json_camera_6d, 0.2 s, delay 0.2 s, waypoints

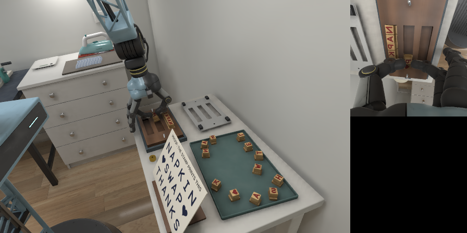R -80 -5 825, 22 79 57, -93 35 -12, 10, tips 0 -18 158, 30 94 176, 0 15 160, -30 95 176. Base. Camera 502, -12 -82 -57
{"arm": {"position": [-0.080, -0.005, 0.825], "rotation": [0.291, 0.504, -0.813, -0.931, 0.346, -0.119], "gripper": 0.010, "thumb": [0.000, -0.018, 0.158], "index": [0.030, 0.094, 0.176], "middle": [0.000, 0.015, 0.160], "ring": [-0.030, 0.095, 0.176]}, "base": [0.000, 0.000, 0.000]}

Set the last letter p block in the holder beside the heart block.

{"arm": {"position": [-0.079, -0.004, 0.826], "rotation": [0.292, 0.502, -0.814, -0.943, 0.293, -0.158], "gripper": 0.000, "thumb": [0.000, -0.012, 0.154], "index": [0.030, 0.094, 0.176], "middle": [0.000, 0.004, 0.155], "ring": [-0.030, 0.095, 0.176]}, "base": [0.000, 0.000, 0.000]}
